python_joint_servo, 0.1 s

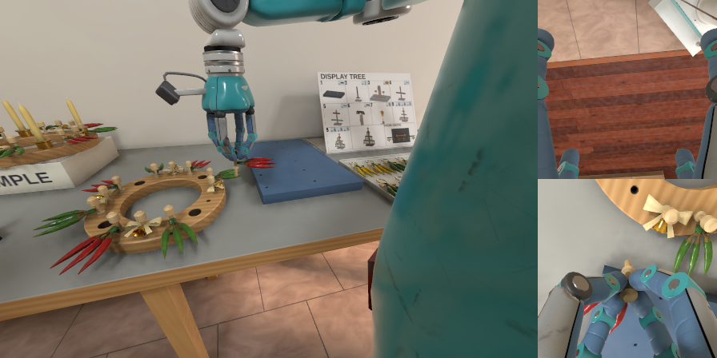R joints 76 76 -75 124 91 -81 130, 379 -290 116, -1 -2 -100, 41 -91 1, 8, tips 0 -10 123, 11 0 123, 0 12 123, -11 0 123. L joints 130 99 -98 125 -55 98 -39, 304 347 338, 0 0 -100, 0 -100 0, 126, tips 0 73 123, 73 0 123, 0 -73 123, -73 0 123. Torso joints 416. Base. Head -53 29. Camera 133 -72 235, 53 -70 -48, -80 -61 0
right.servo_j([1.320, 1.322, -1.303, 2.166, 1.593, -1.419, 2.274])
right.gripper.move(0.008)
right.move_thumb(0.000, -0.010, 0.123)
right.move_index(0.011, 0.000, 0.123)
right.move_middle(0.000, 0.012, 0.123)
right.move_ring(-0.011, 0.000, 0.123)
left.servo_j([2.276, 1.728, -1.707, 2.185, -0.968, 1.713, -0.682])
left.gripper.move(0.126)
left.move_thumb(0.000, 0.073, 0.123)
left.move_index(0.073, 0.000, 0.123)
left.move_middle(0.000, -0.073, 0.123)
left.move_ring(-0.073, 0.000, 0.123)
torso.move(0.416)
base.move(0.000, 0.000, 0.000)
head.move(-0.921, 0.499)

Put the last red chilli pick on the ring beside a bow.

right.servo_j([1.341, 1.163, -1.321, 2.082, 1.551, -1.450, 2.489])
right.gripper.move(0.000)
right.move_thumb(0.000, -0.001, 0.118)
right.move_index(-0.003, 0.000, 0.116)
right.move_middle(0.000, -0.002, 0.116)
right.move_ring(0.002, 0.000, 0.116)
left.servo_j([2.276, 1.728, -1.707, 2.184, -0.967, 1.714, -0.682])
